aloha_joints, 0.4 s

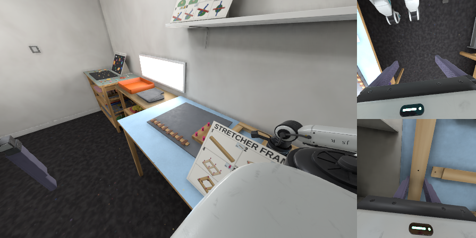R joints 81 139 -110 124 -98 64 -12, 88 -544 829, 1 1 -100, -4 -100 -1, 45. L joints 111 31 -88 99 -70 100 -110, 426 113 1087, 0 0 -100, 0 100 0, 128. Torso joints 367. Base. Head -45 35. Camera 133 -63 1353, 58 -58 -57, -71 -71 0
[1.929, 0.542, -1.530, 1.732, -1.229, 1.739, -1.916, 1.00, 1.410, 2.425, -1.920, 2.156, -1.716, 1.121, -0.216, 0.35, 0.367, 0.000, 0.000, 0.000, -0.784, 0.611]

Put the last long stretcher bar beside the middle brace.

[1.929, 0.540, -1.530, 1.730, -1.229, 1.739, -1.915, 1.00, 1.418, 2.407, -1.952, 2.128, -1.730, 1.092, -0.221, 0.27, 0.367, 0.000, 0.000, 0.000, -0.783, 0.611]
